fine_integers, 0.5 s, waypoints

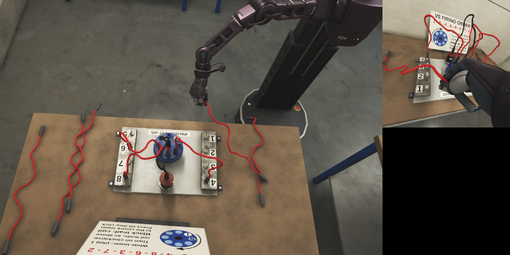R 435 -612 1043, 22 34 -91, 88 -48 3, 0, tips 13 32 105, 17 42 104, 3 41 104, -8 33 56, -18 33 50. Base. Camera 1061 -722 2069, -44 5 -90, -5 100 8
43513,-61163,104253,-24921,-14906,-5480,0,1327,3187,10463,1729,4171,10426,345,4098,10352,-833,3344,5583,-1816,3254,5013,0,0,0

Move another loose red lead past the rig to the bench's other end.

43460,-61285,104252,-24937,-14888,-5495,0,1270,3301,10433,1705,3768,10292,347,4080,10341,-837,3393,5547,-1799,3249,5017,2,14,-5
